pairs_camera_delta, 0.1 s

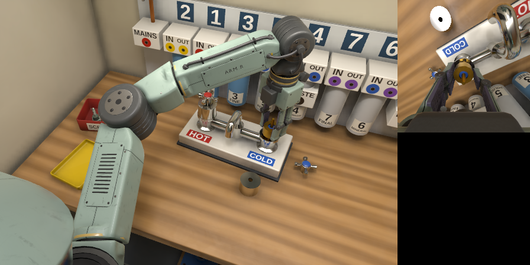R 185 -17 815, -1 69 72, -58 -59 56, 39. Camera 689, 1 -69 -72

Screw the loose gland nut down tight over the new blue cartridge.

position x=+0 y=+1 z=-1 rotation rx=+0.0 ry=+1.0 rz=+1.0 grip=-9
